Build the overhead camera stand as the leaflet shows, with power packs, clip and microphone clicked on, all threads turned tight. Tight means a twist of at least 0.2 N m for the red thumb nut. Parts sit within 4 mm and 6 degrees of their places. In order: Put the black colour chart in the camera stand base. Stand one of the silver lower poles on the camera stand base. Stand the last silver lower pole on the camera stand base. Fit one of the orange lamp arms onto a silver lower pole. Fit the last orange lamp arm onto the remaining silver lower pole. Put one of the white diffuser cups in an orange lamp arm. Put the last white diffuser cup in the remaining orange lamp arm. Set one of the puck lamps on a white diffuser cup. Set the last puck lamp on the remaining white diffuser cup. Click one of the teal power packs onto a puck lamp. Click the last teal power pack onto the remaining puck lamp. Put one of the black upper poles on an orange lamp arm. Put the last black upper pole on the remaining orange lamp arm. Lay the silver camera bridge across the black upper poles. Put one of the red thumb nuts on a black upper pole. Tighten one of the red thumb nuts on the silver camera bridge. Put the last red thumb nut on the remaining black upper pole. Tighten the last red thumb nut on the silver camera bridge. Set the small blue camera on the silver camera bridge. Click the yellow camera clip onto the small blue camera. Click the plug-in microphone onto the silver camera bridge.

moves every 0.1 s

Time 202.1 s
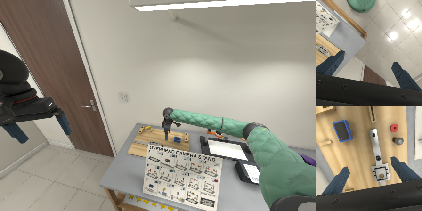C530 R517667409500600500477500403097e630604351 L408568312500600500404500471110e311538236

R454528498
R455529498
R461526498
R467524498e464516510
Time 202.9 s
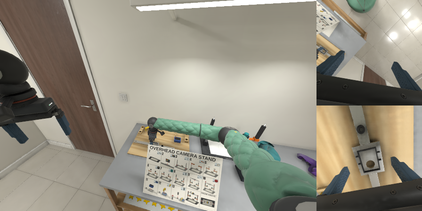C530 R491687408500600500476500403097e606618358 L408568312500600500404500471110e311538236

R499502499
hold
hold
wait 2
R502499500
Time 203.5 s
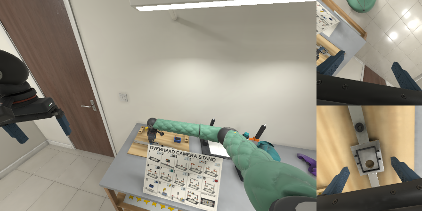C530 R490688408500600500476500403097e605618358 L408568312500600500404500471110e311538236

R504499500
hold
hold
hold
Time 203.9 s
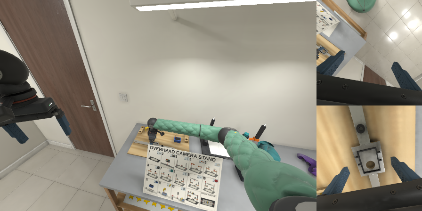C530 R491688409500600500476500403097e606618358 L408568312500600500404500471110e311538236

hold
R501504500
R501509500
R501515499
R501517499
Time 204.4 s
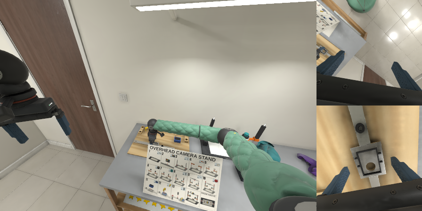C530 R490692409500600500476500403097e605620357 L408568312500600500404500471110e311538236

R501514499
R501507499
R501503499
R501501499
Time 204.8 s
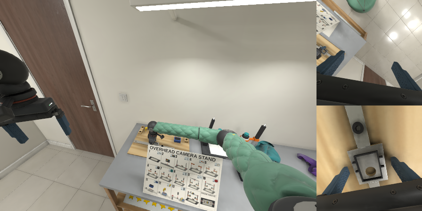C530 R490697409500600500476500403097e605621356 L408568312500600500404500471110e311538236

R501500499
R501499500500500500460
R501499500500500500460
R501499500500500500460
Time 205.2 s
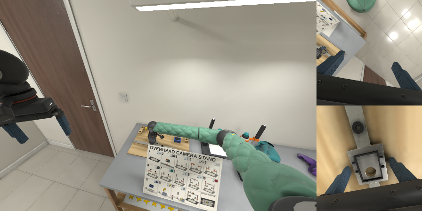C530 R490697409500600500476500403078e604622356 L408568312500600500404500471110e311538236

R501499499500500500460
R501499499500500501460
R501499499500500501490
R501499499500500500490
R501499499500500500490
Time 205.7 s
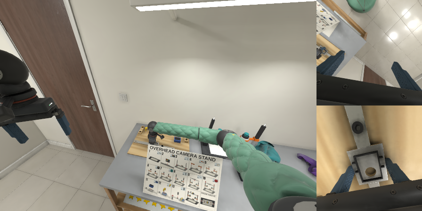C530 R490697409500600500476500403072e604622356 L408568312500600500404500471110e311538236

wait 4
R502492499
R502483499
R502468500500502500500
R503454500500504500500e501484508
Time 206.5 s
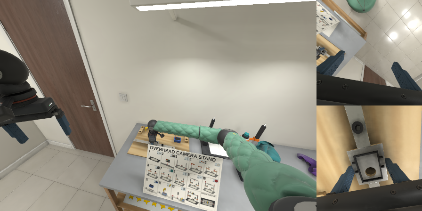C530 R491691408500600500475500403072e606620357 L408568312500600500404500471110e311538236

R505447499500508500500e503482508
R507446498500512500500e504483507
R509449498499516500500e505485505
R511453499499518500500e505487504
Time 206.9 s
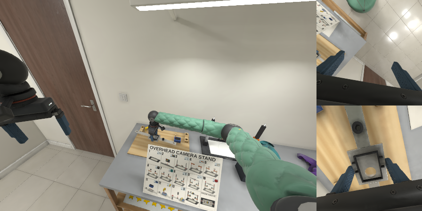C530 R493669408500600500459500409072e610612359 L408568312500600500404500471110e311538236

R513457500500519500500e506489502
R514460499500519500500e507490501
R517463499500519500500e508490500
R519463498500519500500e510491499
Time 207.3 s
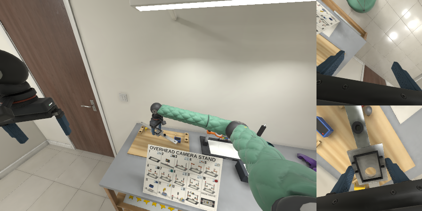C530 R498653408500600500436500423072e615607359 L408568312500600500404500471110e311538236

R522464498500520500500e512490498
R523468497500519500500e513490497
R526470498500519500500e515490496
R530472498500519500500e518490494
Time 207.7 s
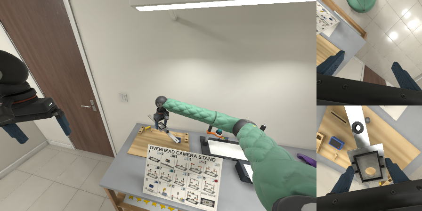C530 R508640407500600500416500445072e623602356 L408568312500600500404500471110e311538236

R532475498500519500500
R533477498500519500500
R535480498500519500500
R537483497500519500500
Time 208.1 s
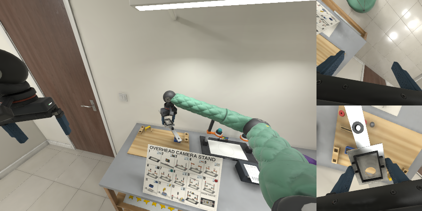C530 R521631407500600500404500470072e633597351 L408568312500600500404500471110e311538236

R538485496500520500500
R538487497500520500500
R538487497500519500500
R538488497500519500500
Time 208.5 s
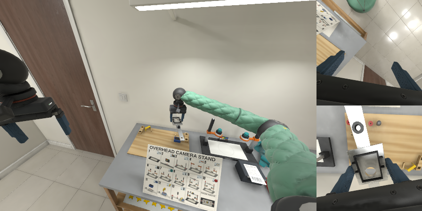C530 R537626406500600500400500499072e645593343 L408568312500600500404500471110e310538236

R538488497500519500500
R537489497500519500500e521488483
R537488497500519500500e520487483
R537488497500519500500e519487483
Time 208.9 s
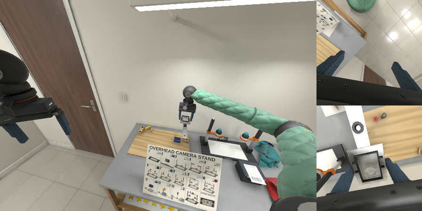C530 R553622406500600500404500527072e656588334 L408568312500600500404500471110e310538236

R538488497500519500500
R537488497500519500500
R538487497500519500500
R537488496500519500500
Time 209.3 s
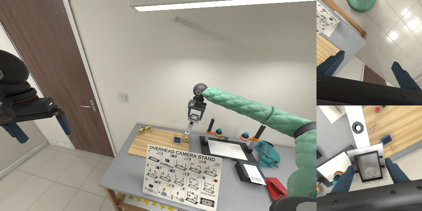C530 R569618405500600500415500553072e665581324 L408568312500600500404500471110e310538237

R537487496500520499500
R537487497500519499500
R537488497500519500500
R537488496500519500500
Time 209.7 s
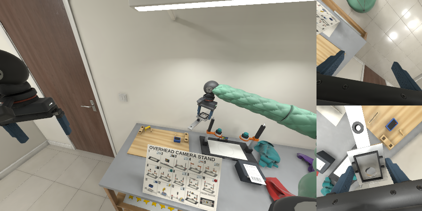C530 R585614404500600500434500575072e673574314 L408568312500600500404500471110e310538237

R536487496500519500500
R537487497500520500500
R537488497500519500500
R537488496500519499500
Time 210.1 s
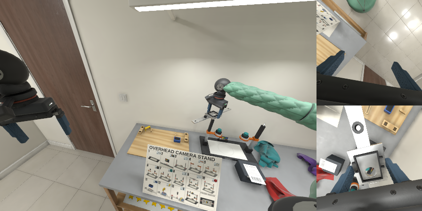C530 R600610404500600500458500591072e679567304 L408568312500600500404500471110e310538237

R537488496500519499500
R537488497501519500500
R538488497501520500500
R538490496500519500500
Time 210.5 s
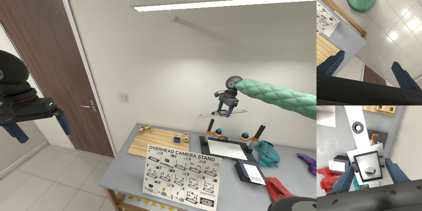C530 R616606403500600500486500599072e683559295 L407568313500600500404500471110e310539237

R539492496500518500500
R541495496500517500500
R541499496500515499500
R539504496500513499500
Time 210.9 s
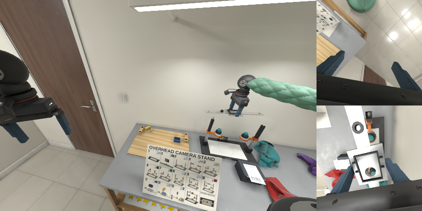C530 R634605402500600500511500599072e686552286 L407568313500600500404500471110e309539237

R531510497500509499500
R525516497501506500500
R516519498501503500500
R509519498500502500500e500507503
